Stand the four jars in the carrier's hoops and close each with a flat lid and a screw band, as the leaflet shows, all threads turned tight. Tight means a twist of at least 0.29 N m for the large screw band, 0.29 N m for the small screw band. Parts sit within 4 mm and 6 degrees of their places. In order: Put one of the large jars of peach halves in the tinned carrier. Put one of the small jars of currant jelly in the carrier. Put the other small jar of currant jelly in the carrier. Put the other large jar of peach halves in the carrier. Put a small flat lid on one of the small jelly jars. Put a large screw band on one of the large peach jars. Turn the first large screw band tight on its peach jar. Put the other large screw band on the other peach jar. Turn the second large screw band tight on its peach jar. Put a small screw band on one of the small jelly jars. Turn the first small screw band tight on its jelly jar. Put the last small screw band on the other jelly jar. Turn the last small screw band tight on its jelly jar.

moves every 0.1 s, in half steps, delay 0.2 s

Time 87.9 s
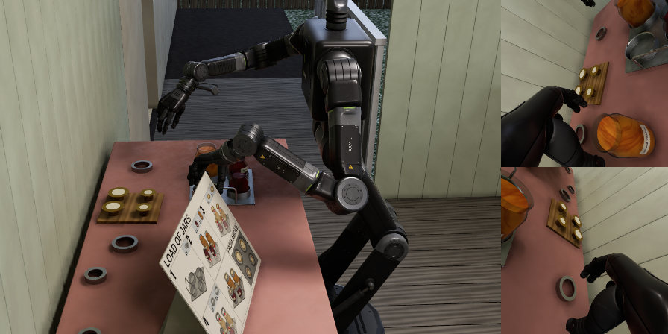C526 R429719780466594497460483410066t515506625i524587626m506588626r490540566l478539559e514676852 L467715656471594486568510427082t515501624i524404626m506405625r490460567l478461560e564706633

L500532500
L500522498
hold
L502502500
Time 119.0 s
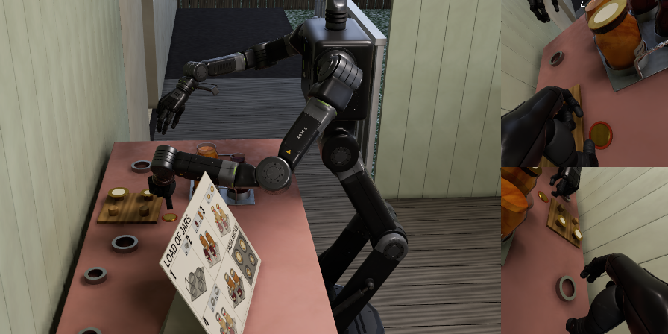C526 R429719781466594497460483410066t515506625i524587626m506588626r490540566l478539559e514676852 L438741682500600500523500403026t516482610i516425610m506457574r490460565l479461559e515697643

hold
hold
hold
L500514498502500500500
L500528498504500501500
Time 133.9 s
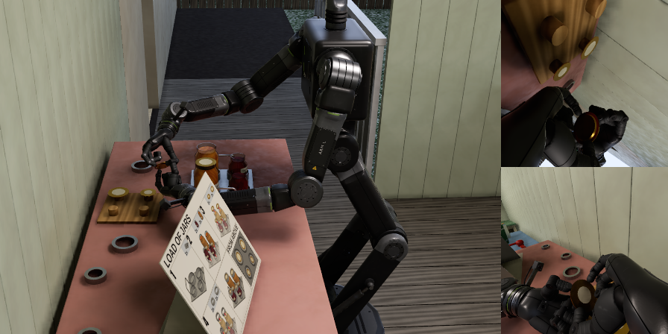C526 R433718701529565429419477446027t517518607i516576608m506544566r490541559l479540553e498696798 L433717702470436571551426455027t516482607i516424608m506455564r490458557l478458552e539716663

Lt499504502i499497502m500501504r500501502l500501501
Lm500500506r500503504l501502505
Lt500502502m500500506r500501506
Lm500500505r500500505l500501502
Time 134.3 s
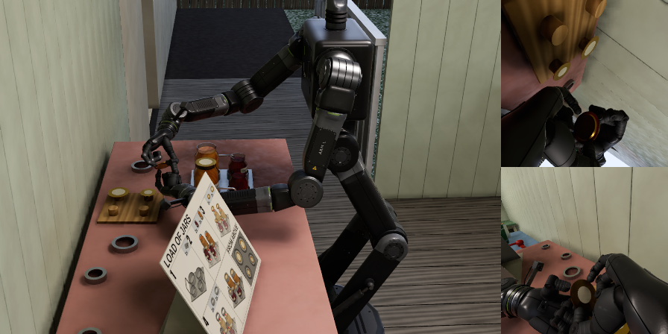C526 R433719701529565429419477446027t517518607i517576608m506544565r490542558l478541552e498696798 L433717702470436571551426455032t515485608i515420609m506456567r490459559l478459553e539716663

Lm500501504l500500502
L502498500r500500502
Lr500500502l501501502
L502500499l500500502
L505502495l500500502
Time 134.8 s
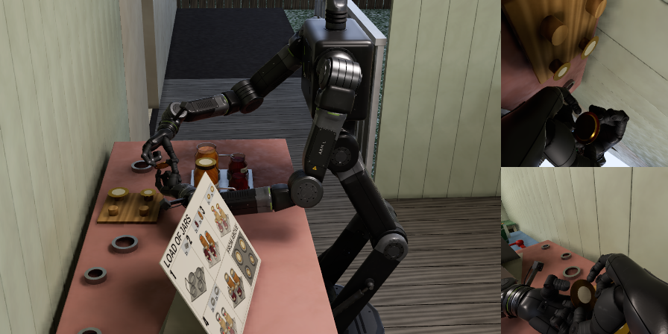C526 R433719701529565429419477446027t517518607i517576608m506544565r490542558l478541552e498696798 L433717702470436571551426455033t515486609i515420610m506457574r490460565l478461558e539716663

L506506491
L510512486
L511516482
L512518478
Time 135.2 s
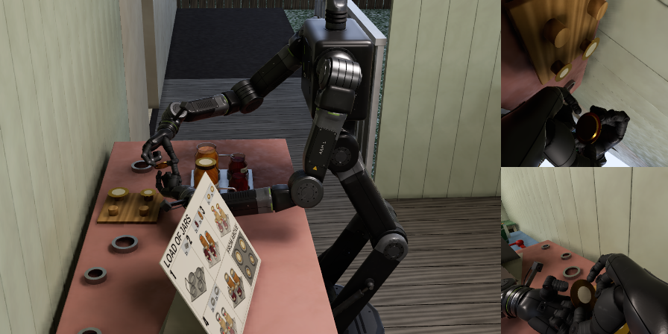C526 R433719701529565429419477446027t517518607i517576608m506544565r490542558l478541552e498696798 L433718701470436571551426455033t515486609i515420610m506457574r490459566l478461560e539716663

L512516478
L507510487
hold
hold
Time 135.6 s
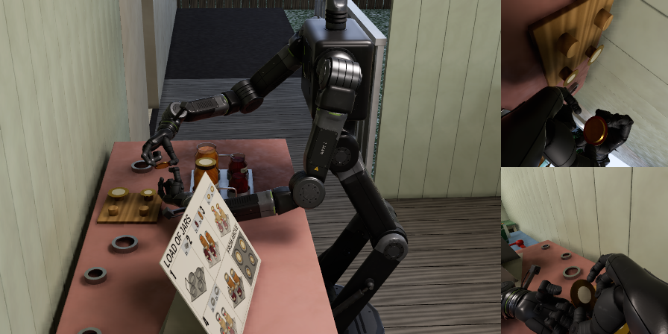C526 R433719701529565430419477446027t517518607i517576608m506544565r490542558l478541552e498696798 L436722696470436571551426455033t515486609i515420610m506457574r490459566l478461560e540716661

L501496502
hold
Lt500501501i500499502m500500501
Lt501505507i501493509m499499512
Lt502513513i502484514m499487534
Lt500520512i506479511m499456547
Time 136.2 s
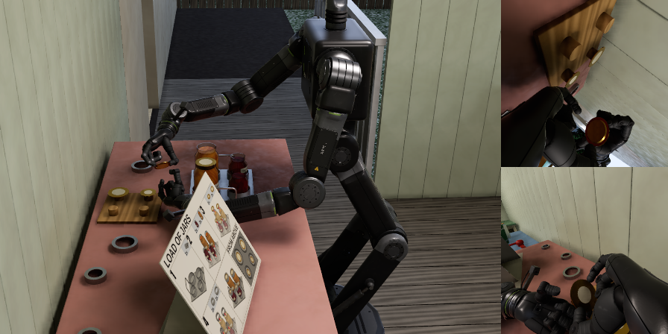C526 R433719701529565430419477446027t517518607i517576608m506544565r490542558l478541552e498696798 L436723696470436571551426455034t515487610i515419611m506457575r490459566l478461560e540716661

Lt500520506i506486505m501442536
Lt501513501i504496501m501457515
Lt499505500i503497500m501476502
Lt498502500m501490500
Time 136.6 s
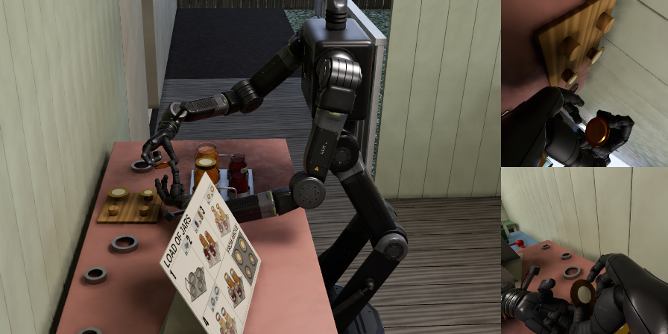C526 R433719701529565430419477446027t517518607i517576608m506544565r490542558l478541552e498696798 L436723696470436571551426455084t516506623i520397625m505419624r490459566l478461560e540716661

hold
R501496504 L502498500498500500500t499493501i501506501m500504500
R504492517503494503500 L502498500493500502500t500491501i500512501m500511499
R506488534506488508500 L502496500486502507500t500492501i500507501m500511500
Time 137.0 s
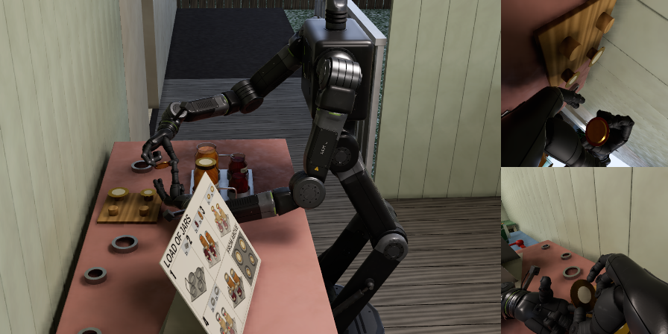C526 R433719701529565430419477446027t517518607i517576608m506544565r490542558l478541552e498696798 L436723696470436571551426455096t515512623i523394624m507394626r490459566l478461560e540716661

R514482549510480511500 L501496502479504511500t500494500i500505500m500505500
R524480558513474514500 L500496502474506514500t500498500i500501500
R539476556514470518500 L500496502469508515500t500494501i500504500m500502500r500500499l501500499
R552478548516470519500e499482553 L500496500467508516500t500498500i500501500r500501500l501500500
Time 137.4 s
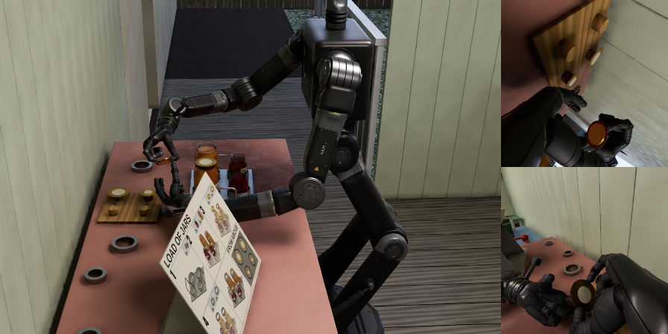C526 R434717707531569435424476439027t517518607i517576608m506544565r490542558l478541552e497695802 L436723696473442577553425461083t515502624i523404626m506405625r490459566l478461560e539716659

R564480539517470521500 L500496500464508518500t500496500m500501500
R573482531517470521500 L502496500464508518500t500493500i500503500m500503500r500500498l500500498
R581486523517470521500 L500496500466506518500t500501500i500501500m500501500r500499500l500500501
R585490514517472521500 L500498502466506518500r500500501l500500501
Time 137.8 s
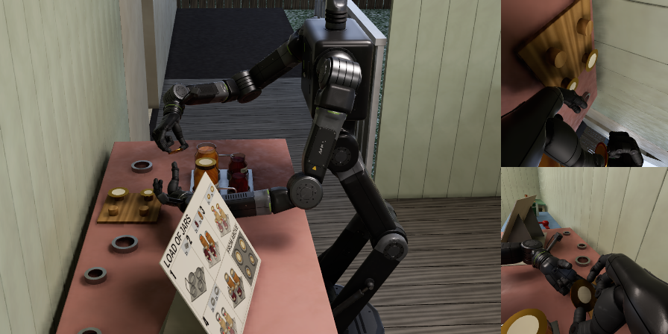C526 R444713717533580450442475423027t517518607i517576608m506544565r490542558l478541552e497692813 L436723697484458589560424475076t515498625i523407625m506407625r490460566l479461559e537714655

R591492507517472521500 L500496502466506518500l500500501
R595496502519474523500 L500498502464508518500
R596500496519474523500 L500498500464506518500
R594506489519476523500 L500498502467506516500
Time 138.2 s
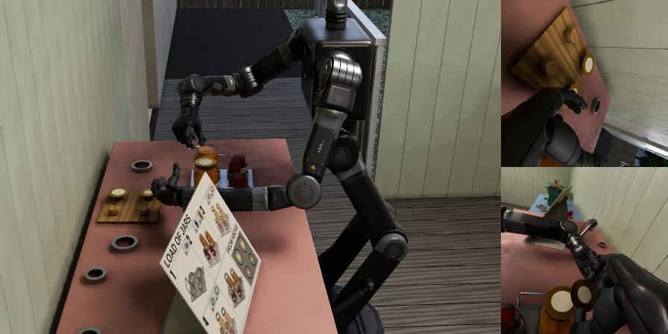C526 R460712721528590467462478410027t517518607i517576608m506544565r490542558l478541552e499690821 L436724697492479598569428490075t515498625i523408626m506408625r490460566l479461560e536712650

R593510485521476524500 L498498501467506516500
R587516483521478524500 L497498503466506518500
R572520485521480522500 L498498501466506518500
R554524489518484519500 L497500503466506518500
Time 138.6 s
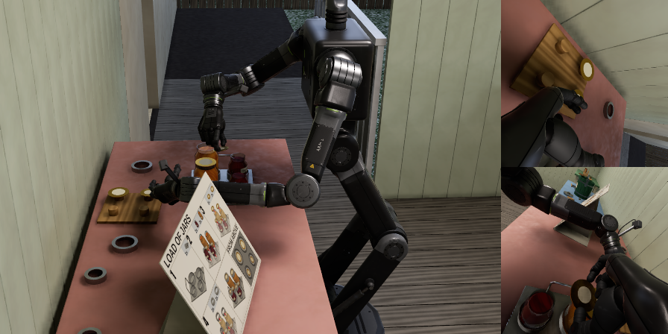C526 R481714719513598486484488402027t517518607i517576608m506544565r490542558l478541552e499690821 L435725698498506600578438505076t515499625i523408626m506408625r490460566l479461560e534709645

R534520494514488516500 L495500503464504518500
R519516499510492511500 L493500504464504518500
R508508500505496505500 L492500506465504516500
L490502506465504516500
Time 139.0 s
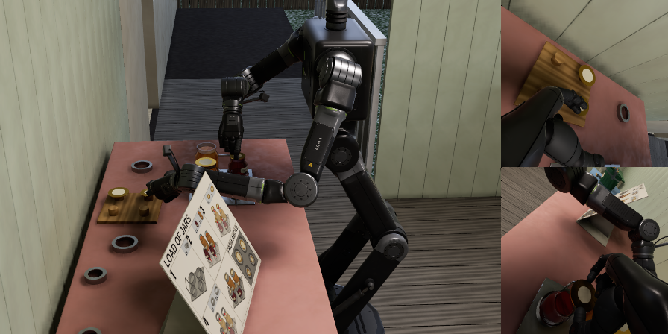C526 R490719718502600498495498400027t517518607i517576608m506544565r490542558l478541552e498691817 L434727698500527596585450514076t515499625i523408626m506408625r490460566l479461560e534707643

L488504505465504516500
R501498502 L486504507465504516500
L482502508463502515500
L479504509464502513500
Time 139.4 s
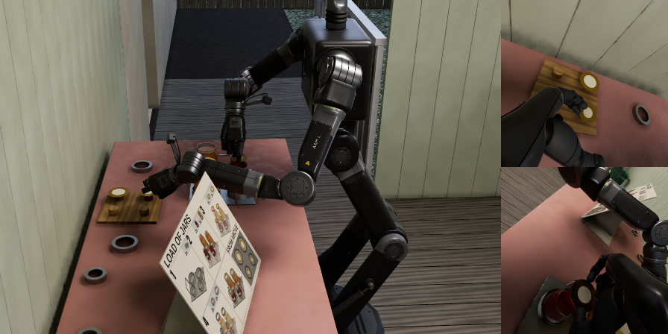C526 R491720718500600500496500400027t517518607i517576608m506544565r490542558l478541552e498691816 L432728698498550586591464522076t515499625i523408626m506408625r490460566l479461560e531705642

L474504512464502511500
L472506513462502511500
L465504514463502509500
L462504513461502507500
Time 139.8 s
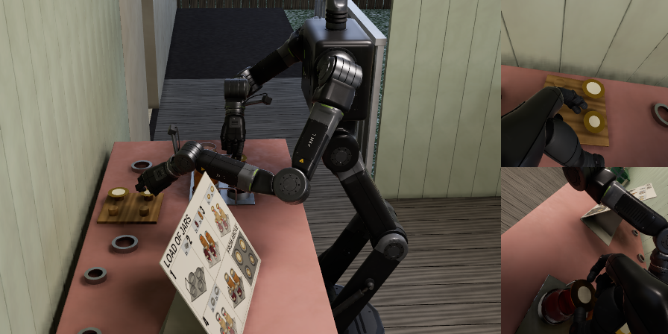C526 R491720718500600500496500400027t517518607i517576608m506544565r490542558l478541552e498691817 L426731699493572569594482528076t515499625i523408626m506408625r490460566l479461560e525704645

L457504516462502505500
L452504517460502502500
L449502520461504500500
L447500522461504498500
